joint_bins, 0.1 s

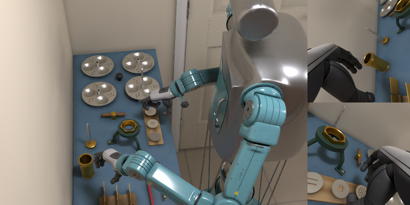R joints -8 13 -37 130 -29 -82 53, 345 -121 79, 16 6 -99, 96 -26 14, 35, tips 15 12 111, 15 81 112, 6 43 75. L joints 20 37 -19 109 51 -58 -29, 506 218 152, 34 -1 -94, -60 76 -23, 56, tips 15 -11 124, 21 -82 125, 4 -83 125. Torso joints 418. Base. Camera 344 1092 1386, 0 -70 -72, -100 0 0

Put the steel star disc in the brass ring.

132 125 129 122 133 123 124 93 128 128 128 128 128 128 128 128 128 128 128 128 128 128 128 128 149 128 128 128 128 128 128 128 128 128 128 128 128 128
